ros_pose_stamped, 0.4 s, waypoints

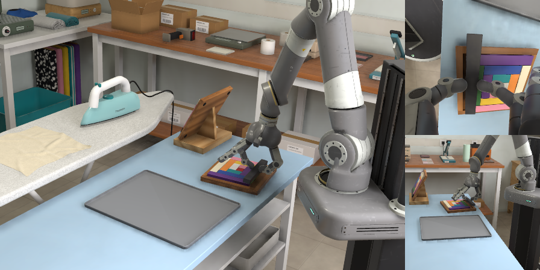R 224 -330 844, 12 -7 -99, 84 -53 14, 17, tips 0 -22 158, 30 117 164, 0 18 160, -30 110 168. Base. Camera 654 1381 1698, -13 -91 -39, -99 12 5
pose: {position: {x: 0.2245, y: -0.3296, z: 0.8436}, orientation: {x: 0.873, y: 0.483, z: 0.037, w: 0.058}}
gripper: {position: 0.0169}
thumb: {thumb_x: 0.0000, thumb_y: -0.0220, thumb_z: 0.1580}
index: {index_x: 0.0303, index_y: 0.1167, index_z: 0.1640}
middle: {middle_x: 0.0000, middle_y: 0.0181, middle_z: 0.1601}
ring: {ring_x: -0.0303, ring_y: 0.1102, ring_z: 0.1680}
base: {forward: 0.0000, left: 0.0000, turn_left: 0.000}

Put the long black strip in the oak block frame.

pose: {position: {x: 0.1974, y: -0.3590, z: 0.8321}, orientation: {x: 0.872, y: 0.485, z: 0.036, w: 0.061}}
gripper: {position: 0.0023}
thumb: {thumb_x: 0.0000, thumb_y: -0.0200, thumb_z: 0.1572}
index: {index_x: 0.0303, index_y: 0.1169, index_z: 0.1640}
middle: {middle_x: 0.0000, middle_y: 0.0147, middle_z: 0.1585}
ring: {ring_x: -0.0303, ring_y: 0.1103, ring_z: 0.1679}
base: {forward: 0.0002, left: 0.0000, turn_left: 0.000}
